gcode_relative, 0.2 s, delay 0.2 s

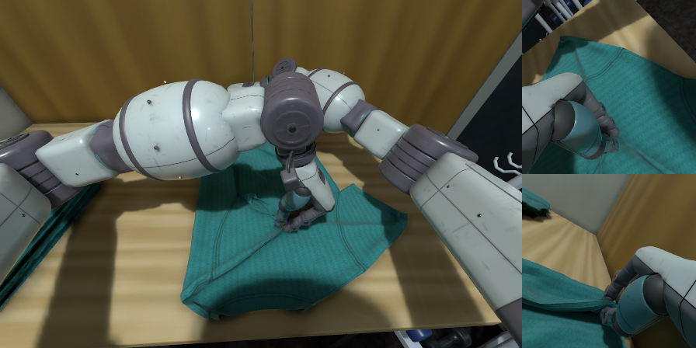R 964 73 35, 6 41 -91, 24 88 41, 0, tips 23 51 151, 30 70 154, 6 67 153. L 513 -73 39, 0 42 -91, -3 91 42, 0, tips 21 -47 154, 30 -64 155, 6 -66 155. Base. Head -3 44. Camera 260 -4 431, 72 -4 -70, -5 -100 0

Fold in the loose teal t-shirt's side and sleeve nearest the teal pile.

T1 G91 G1 X-0.1 Y-0.5 Z0.0
T1 M100 (thumb) -0.2 -2.6 1.0
T1 M100 (index) 0.0 0.9 0.2
T1 M100 (middle) -0.9 1.4 0.5
T2 G91 G1 X0.0 Y0.0 Z0.0 A0.0 B0.0 C0.0 S0.1
T2 M100 (thumb) 0.2 3.0 0.6
T2 M100 (index) 0.0 -2.9 1.4
T2 M100 (middle) -0.2 -1.6 0.0
